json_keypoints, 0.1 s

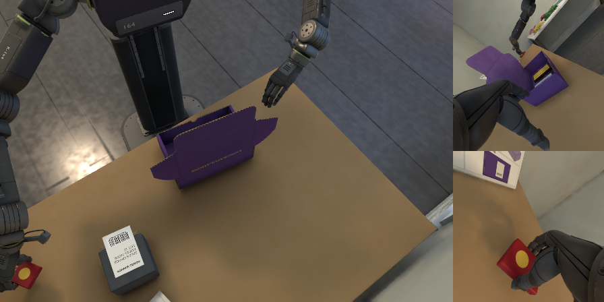R 571 -565 60, -6 -7 -100, 71 -71 1, 52, tips 13 4 106, 17 69 105, 3 69 105, -11 69 102, -23 68 92. L 406 267 142, 14 -14 -98, -24 96 -18, 81, tips 13 9 104, 17 -83 106, 3 -87 106, -11 -88 102, -23 -84 88. Base. Camera 943 -167 1038, -42 21 -88, 44 90 1
{"right": {"points": [578.0, -556.5, 179.4, 545.3, -539.0, 59.7, 596.4, -590.1, 60.1], "thumb": [12.8, 4.1, 105.9], "index": [16.9, 68.9, 105.4], "middle": [3.2, 69.1, 104.8], "ring": [-10.6, 69.3, 102.1], "little": [-23.3, 67.9, 92.0]}, "left": {"points": [389.3, 284.3, 259.5, 394.5, 315.0, 133.2, 418.5, 219.0, 150.9], "thumb": [12.7, 8.7, 103.8], "index": [17.4, -83.4, 106.0], "middle": [3.1, -87.4, 105.6], "ring": [-10.7, -87.7, 102.3], "little": [-23.1, -83.6, 88.0]}, "base": [0.0, 0.0, 0.000]}

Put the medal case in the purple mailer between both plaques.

{"right": {"points": [548.3, -504.5, 197.5, 518.6, -497.2, 78.0, 566.2, -529.2, 78.0], "thumb": [13.3, 34.7, 102.1], "index": [17.1, 51.3, 102.5], "middle": [4.1, 59.1, 102.8], "ring": [-10.2, 65.6, 101.7]}, "left": {"points": [389.1, 284.3, 259.8, 394.3, 315.1, 133.5, 418.3, 219.0, 151.1], "thumb": [12.9, 8.8, 103.5], "index": [17.6, -86.9, 104.7], "middle": [3.1, -87.6, 105.6], "ring": [-10.6, -87.2, 102.2], "little": [-23.7, -86.3, 86.0]}}
